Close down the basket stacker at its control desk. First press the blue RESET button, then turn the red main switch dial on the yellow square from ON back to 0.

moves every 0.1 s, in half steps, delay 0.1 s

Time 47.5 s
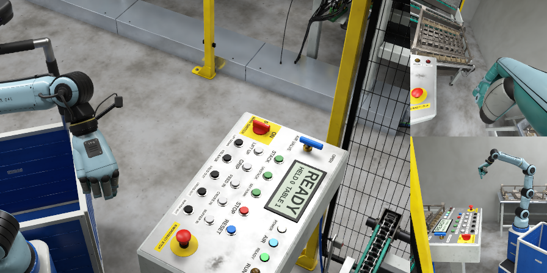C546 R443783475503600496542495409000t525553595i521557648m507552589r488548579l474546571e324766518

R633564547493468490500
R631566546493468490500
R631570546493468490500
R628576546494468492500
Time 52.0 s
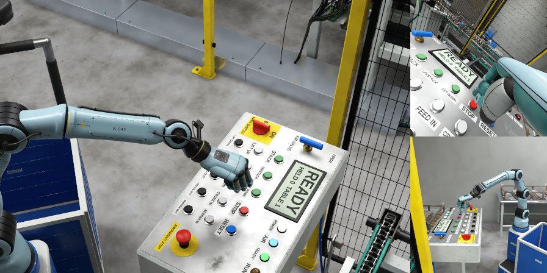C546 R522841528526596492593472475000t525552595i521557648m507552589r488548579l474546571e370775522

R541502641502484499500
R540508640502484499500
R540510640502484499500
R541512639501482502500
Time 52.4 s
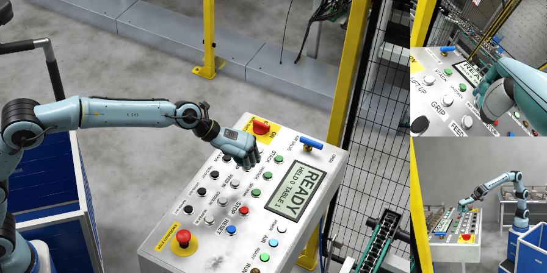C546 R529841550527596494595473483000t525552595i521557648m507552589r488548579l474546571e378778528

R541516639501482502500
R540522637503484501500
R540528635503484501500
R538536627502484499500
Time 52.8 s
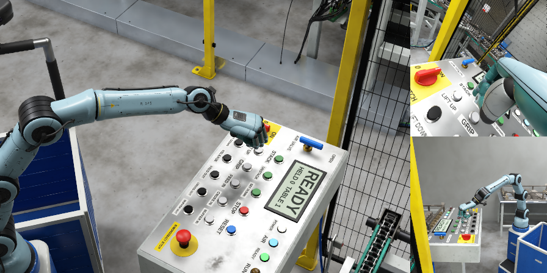C546 R536845574526597497596474492000t525552595i521557648m507552589r488548579l474546571e389785537

R534540616502486499500
R526540592502488499500
R518538565502490499500
R511528537
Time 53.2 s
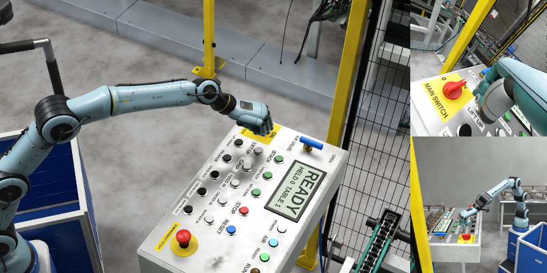C546 R540850589526597499597474498000t525552595i521557648m507552589r488548579l474546571e395789543

hold
R502506508
hold
hold
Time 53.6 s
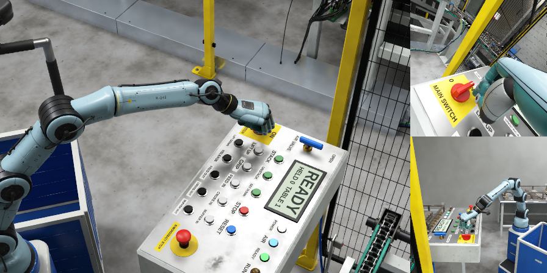C546 R541853592526597500597474500000t525552595i521557648m507552589r488548579l474546571e398792545

hold
R505500506500494500500
R511500512500490500500
R517500516500484500500
R520500517500482500500
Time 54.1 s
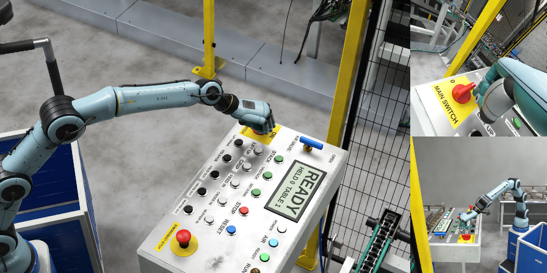C546 R542853593526597501597474503000t525552595i521557648m507552589r488548579l474546571e398792545

R523500517500480500500
R524500519500480500500i499500500
R522500525500480500500
R519500531502480499500i499505502
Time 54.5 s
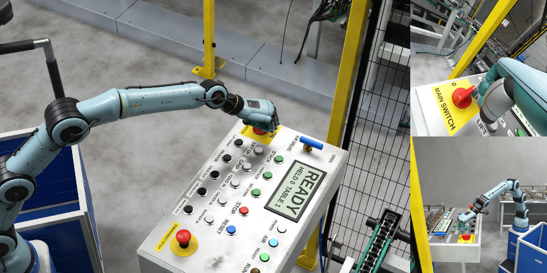C546 R545853595526597503596474513000t525552595i521551646m507552589r488548579l474546571e401793545

R513500534502480499500i499507502
R508500532500480500500i499507502
R501500531500480500500i499506502
R498500530500482500500
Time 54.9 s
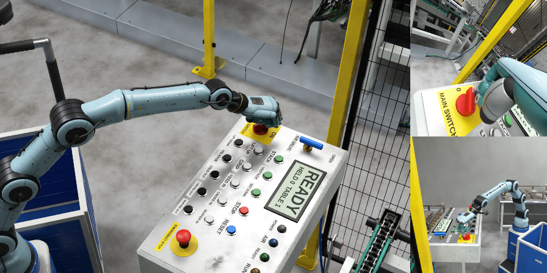C546 R548853600525597506593474524000t525552596i521556648m507552589r488548579l474546571e405796546

R496498522502486499500i499506502
Ri500501500
Ri500498499
R500500500i500497499
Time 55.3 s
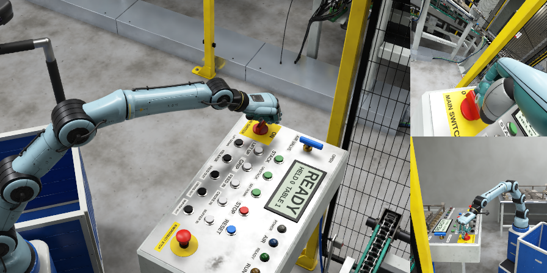C546 R547853603525596508592474530000t525552595i520560649m507552589r488548579l474546571e405796546

R500500500i500497499
hold
R500498500i500499500
R501482497
R502462495
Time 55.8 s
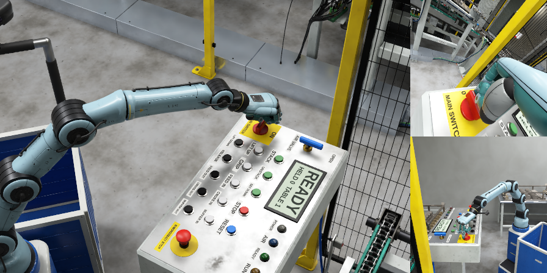C546 R547853603525596508592474530000t525552595i520557648m507552589r488548579l474546571e405796546

R492434489
R475416482
R450404474
R428402470
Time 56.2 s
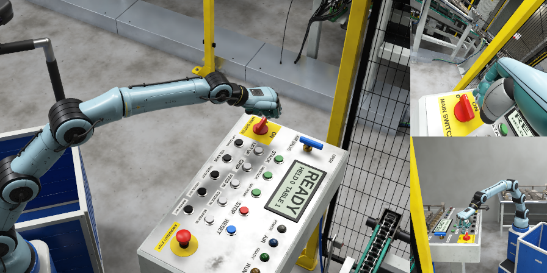C546 R546843601525596508592473530000t525552595i520557648m507552589r488548579l474546571e404794545

R411408468
R400416465499500503500
R397428464
R400438465
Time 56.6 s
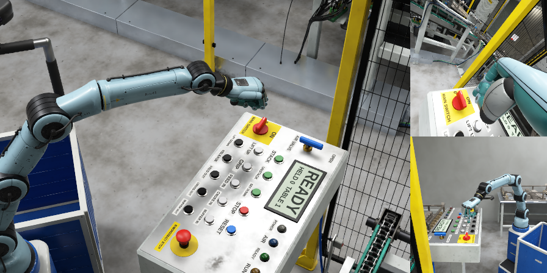C546 R530828596525596508592474530000t525552595i520557648m507552589r488548579l474546571e388782538

R412450470
R429462476
R453476484
hold
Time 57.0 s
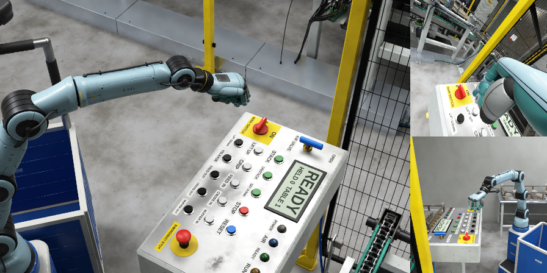C546 R519822592525597508592474530000t525552595i520557648m507552589r488548579l474546571e378777535

hold
hold
hold
hold
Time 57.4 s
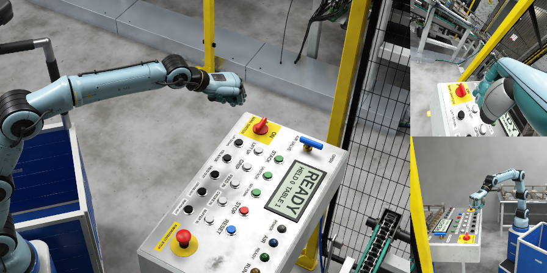C546 R517821591524597508592474530000t525552595i520557648m507552589r488548579l474546571e375776534

hold
hold
hold
hold
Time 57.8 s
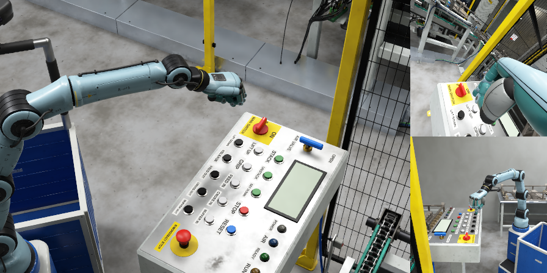C546 R517821591524597508592474530000t525552595i520557648m507552589r488548579l474546571e375776534

hold
hold
hold
hold
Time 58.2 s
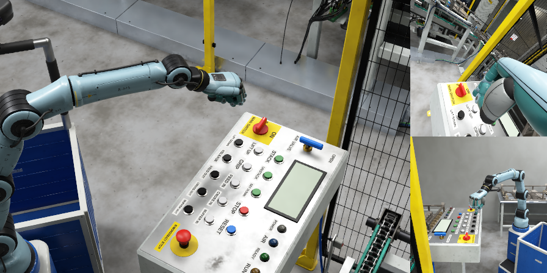C546 R517821591524597508592475530000t525552595i520557648m507552589r488548579l474546571e375776534

done
